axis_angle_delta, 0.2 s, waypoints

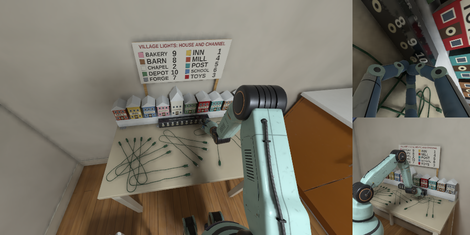R 609 -111 836, 86 -4 -51, 22 -88 43, 2, tips 0 -13 146, 1 0 140, -11 6 146. Base. Camera 54 198 1503, 69 -10 -71, -14 -99 0

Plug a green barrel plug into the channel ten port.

position: 1.3 0.0 0.0; gripper: 0.2; thumb: 0.0 1.9 -1.1; index: -0.8 -0.5 -0.6; middle: 1.8 -1.8 -1.5
base: -0.1 0.0 0.0
